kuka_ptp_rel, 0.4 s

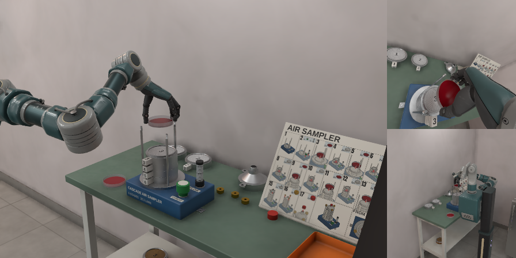R joints 122 97 -103 117 -115 86 -127, 427 -468 288, 1 0 -100, 81 -58 0, 80, tips 15 1 125, 21 94 126, 4 96 125, -12 92 121, -27 93 108. Torso joints 656. Base. Camera -683 -1332 772, 78 51 -35, 55 -84 -1

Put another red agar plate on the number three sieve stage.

PTP_REL {A1 -1.47, A2 0.55, A3 -0.84, A4 0.11, A5 -0.44, A6 -2.14, A7 0.24}
GRIP(64.8)
